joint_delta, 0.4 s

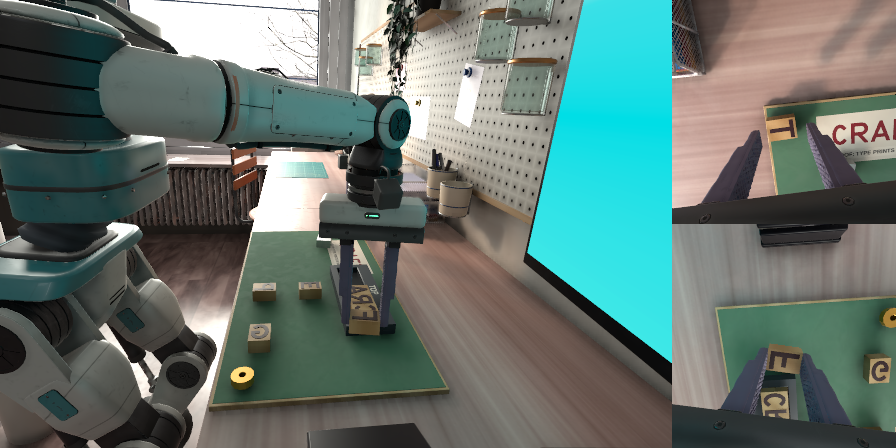R joints 82 44 -89 84 -96 84 -44, 527 -270 820, 0 0 -100, -99 12 0, 41. L joints 87 38 -99 74 -89 79 -136, 555 257 807, 0 1 -100, 13 -99 -1, 58. Torso joints 318. Base. Camera 458 -713 1104, 5 94 -32, 100 -4 4

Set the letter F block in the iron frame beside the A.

R499346499466490512539494
